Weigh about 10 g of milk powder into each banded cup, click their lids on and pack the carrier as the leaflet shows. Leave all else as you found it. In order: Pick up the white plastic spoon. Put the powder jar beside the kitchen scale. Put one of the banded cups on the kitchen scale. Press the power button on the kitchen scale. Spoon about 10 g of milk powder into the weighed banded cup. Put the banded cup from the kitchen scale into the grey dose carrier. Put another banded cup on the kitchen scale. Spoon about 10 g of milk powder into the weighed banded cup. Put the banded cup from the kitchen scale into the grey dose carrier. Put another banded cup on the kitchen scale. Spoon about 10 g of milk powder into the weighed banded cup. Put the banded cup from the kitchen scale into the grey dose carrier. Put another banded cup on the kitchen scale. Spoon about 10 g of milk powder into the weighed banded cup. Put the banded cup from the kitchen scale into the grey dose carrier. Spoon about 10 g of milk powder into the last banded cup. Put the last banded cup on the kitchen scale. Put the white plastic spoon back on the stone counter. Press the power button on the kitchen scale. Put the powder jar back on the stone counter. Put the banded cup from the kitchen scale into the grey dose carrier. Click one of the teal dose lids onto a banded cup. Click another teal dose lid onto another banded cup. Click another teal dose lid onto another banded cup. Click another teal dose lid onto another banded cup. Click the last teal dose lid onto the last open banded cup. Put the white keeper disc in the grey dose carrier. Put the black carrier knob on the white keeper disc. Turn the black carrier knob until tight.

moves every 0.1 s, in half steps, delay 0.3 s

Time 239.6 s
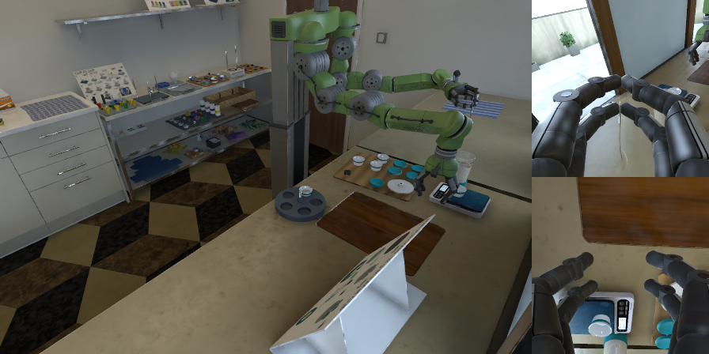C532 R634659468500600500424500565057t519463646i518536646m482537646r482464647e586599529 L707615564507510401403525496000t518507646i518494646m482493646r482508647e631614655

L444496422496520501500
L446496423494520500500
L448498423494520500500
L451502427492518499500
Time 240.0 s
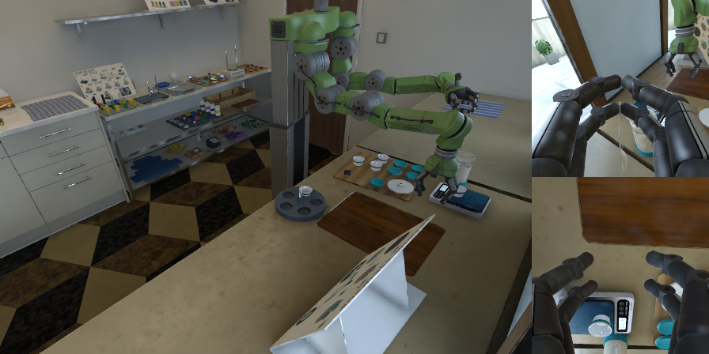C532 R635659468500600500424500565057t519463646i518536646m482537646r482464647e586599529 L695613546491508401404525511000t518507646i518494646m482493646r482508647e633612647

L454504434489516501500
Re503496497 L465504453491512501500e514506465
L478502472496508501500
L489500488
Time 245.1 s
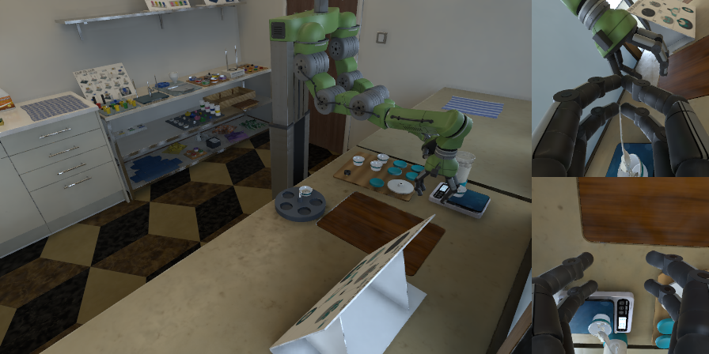C532 R635659468500600500424500565057t519463646i518536646m482537646r482464647e586599529 L655642500473500404425562521000t518507646i518494646m482493646r482508647e629621621

L526480504506500525500
L516474516
L514460534501498503500
L520442553501500503500
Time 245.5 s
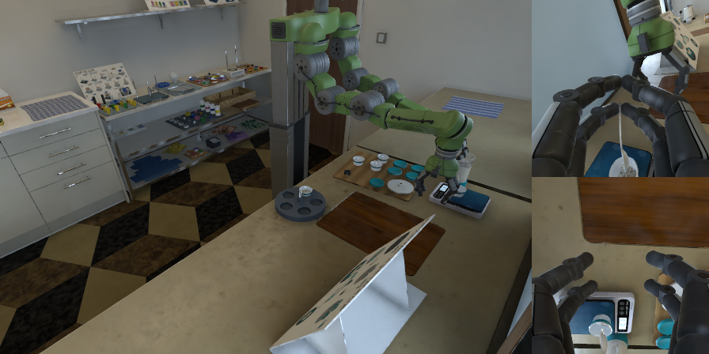C532 R635659468500600500424500565057t519463646i518536646m482537646r482464647e586599529 L664636498473499404409532525000t518507646i518494646m482493646r482508647e636612616

L527428564
L533422566499500502500
L540434570499500502500
L546454577
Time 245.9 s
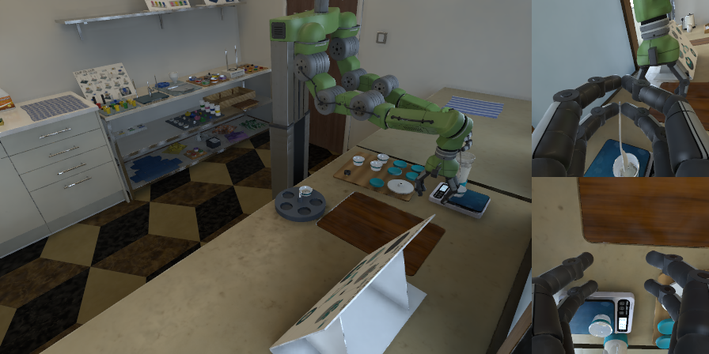C532 R635659468500600500424500565057t519463646i518536646m482537646r482464647e586599529 L670624507474500404407528525000t518507646i518494646m482493646r482508647e635609624

L540476568499502502500
L529490552
L516496533
L505498516500500500500
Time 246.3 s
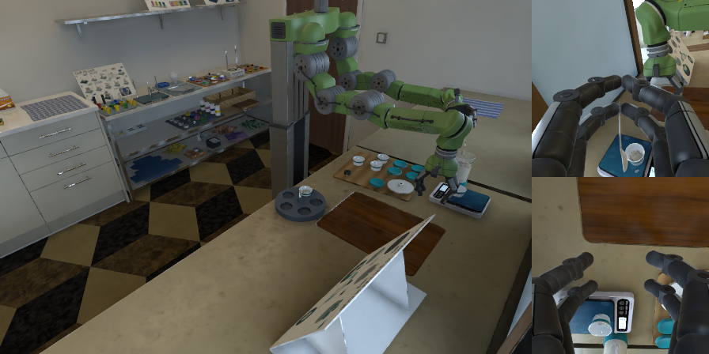C532 R635659468500600500424500565057t519463646i518536646m482537646r482464647e586599529 L678614520474500403407527525000t518507646i518494646m482493646r482508647e636607633

hold
hold
hold
hold
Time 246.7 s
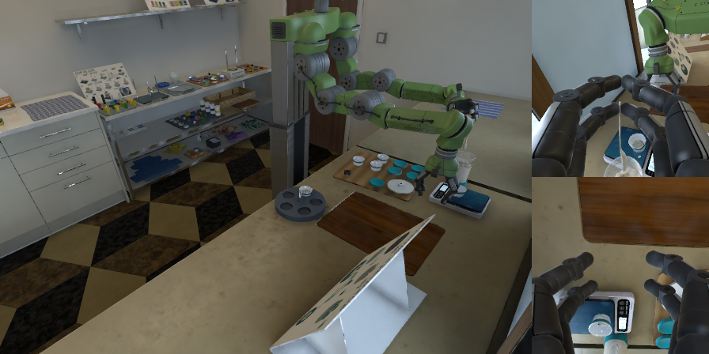C532 R635659468500600500424500565057t519463646i518536646m482537646r482464647e586599529 L681614526474500404407526525000t518507646i518494646m482493646r482508647e637607635

Re503496497 L500514506501500503500e505512497
L503532511
L501554511501500503500
L499568508501500503500
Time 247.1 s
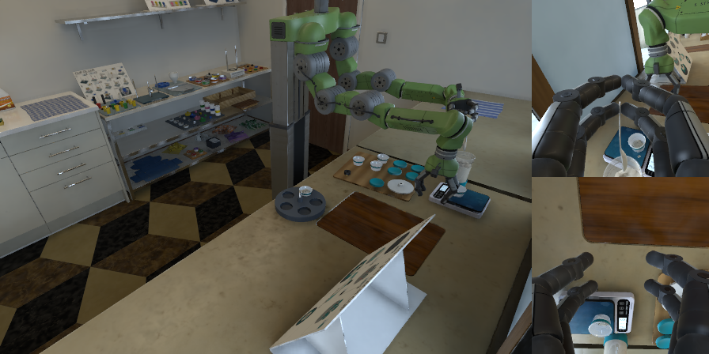C532 R635659468500600500424500565057t519463646i518536646m482537646r482464647e586599529 L681615526474500404407525525000t518507646i518494646m482493646r482508647e637608635

L498580506
L498578506
L496564505498500493500
L494546506495500484500
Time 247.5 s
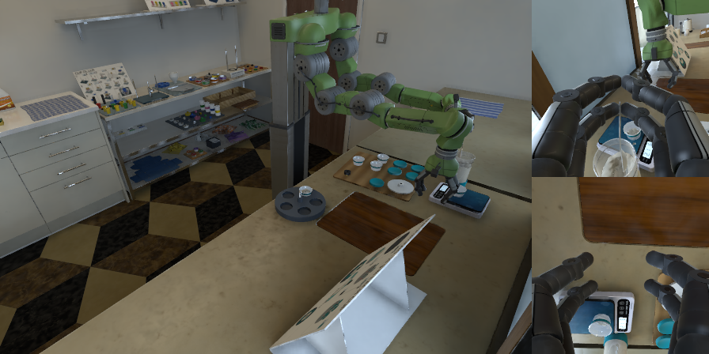C532 R635659468500600500424500565057t519463646i518536646m482537646r482464647e586599529 L681630527474500404406524526000t518507646i518494646m482493646r482508647e638614635

L489528507491500472500
L485518508490500461500
L480514508489500456500
L476510509489500456500
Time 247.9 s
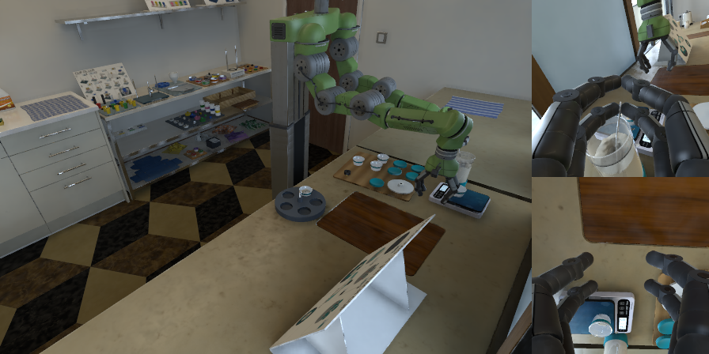C532 R635659468500600500424500565057t519463646i518536646m482537646r482464647e586599529 L681641528473499404410536525000t518507646i518494646m482493646r482508647e639619634

L470502509489500456500
L463492509487500456500
L461492510485500455500
L458494511486500453500
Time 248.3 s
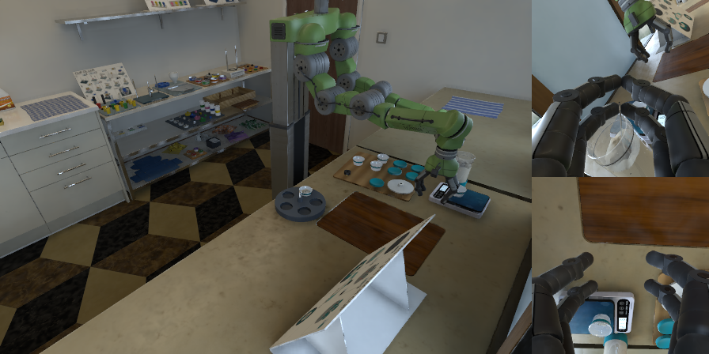C532 R635659468500600500424500565057t519463646i518536646m482537646r482464647e586599529 L676643529474501404427565520000t518507646i518494646m482493646r482508647e634624637

L459496509485500449500
L458494505485502449500
L458484492489502458500
L456474475491500470500
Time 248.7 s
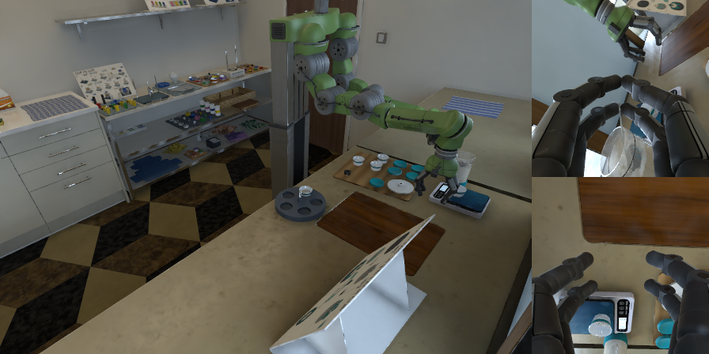C532 R635659468500600500424500565057t519463646i518536646m482537646r482464647e586599529 L667642530474500403455588512000t518507646i518494646m482493646r482508647e626629641

L448482447
L442500426500500500500
L450528422501500504500
L458556429502500507500
